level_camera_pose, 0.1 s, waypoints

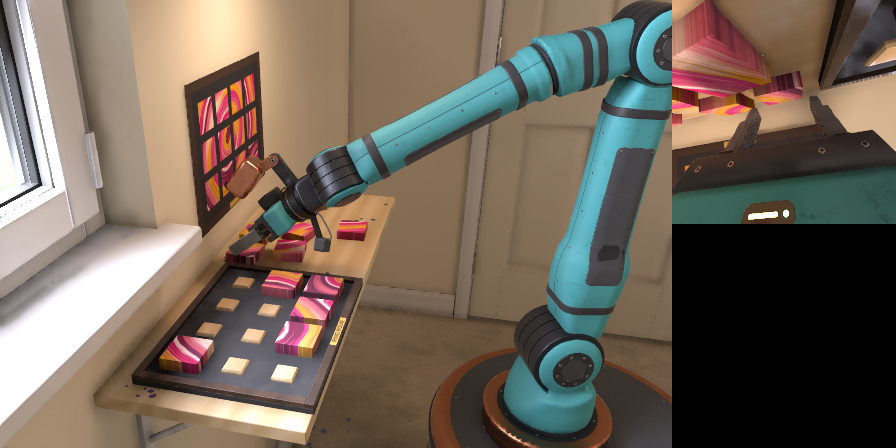R -163 493 991, -74 63 23, -29 0 -96, 69. Camera 1372, 0 42 91, 100 0 0
R459623498426563523471500404069

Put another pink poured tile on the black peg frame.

R459627497425563523471501404069
